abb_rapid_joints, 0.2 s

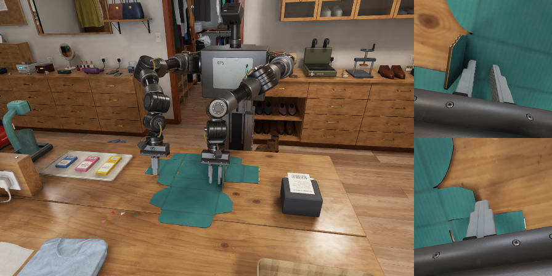R joints 99 15 -125 65 -54 10 -40, 702 -215 36, 26 2 -97, 9 -100 1, 0. L joints 95 -8 -125 53 -58 10 -18, 680 34 17, 27 2 -96, 9 -100 0, 24. Torso joints 745. Base. Camera 1479 242 638, -85 -25 -46, -27 96 -3
T_ROB_R: MoveAbsJ [99.2,15.3,-124.8,65.1,-53.6,9.9,-40.2], vmax, fine, tool0;
T_ROB_R: g_MoveTo 0.0;
T_ROB_L: MoveAbsJ [95.4,-8.3,-124.9,52.8,-58.0,10.3,-17.7], vmax, fine, tool0;
T_ROB_L: g_MoveTo 24.0;
Set_torso [745.4];
Set_base [0.0,0.0,0.0];

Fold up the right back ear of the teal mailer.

T_ROB_R: MoveAbsJ [97.1,14.9,-125.1,63.3,-52.3,9.5,-41.0], vmax, fine, tool0;
T_ROB_L: MoveAbsJ [94.5,-8.4,-125.4,52.0,-57.6,10.8,-18.3], vmax, fine, tool0;
